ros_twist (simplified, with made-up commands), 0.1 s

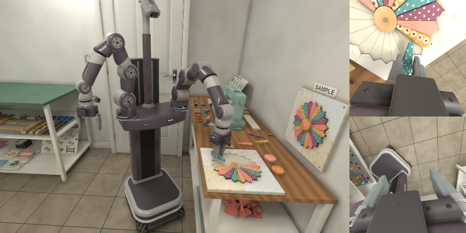R 94 -394 127, 0 0 -100, -56 -83 0, 94. L 536 140 69, 0 1 -100, 9 -100 -1, 24. Base. Camera 1099 -420 576, -81 44 -38, 47 88 3

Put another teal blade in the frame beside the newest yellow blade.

right_twist: {linear: {x: 0.000, y: 0.000, z: 0.000}, angular: {x: 0.00, y: 0.00, z: 0.00}}
right_gripper: {position: 0.094}
left_twist: {linear: {x: 0.044, y: -0.002, z: -0.005}, angular: {x: -0.02, y: -0.04, z: 1.66}}
left_gripper: {position: 0.019}
cmd_vel: {linear: {x: 0.000, y: 0.000}, angular: {z: 0.00}}
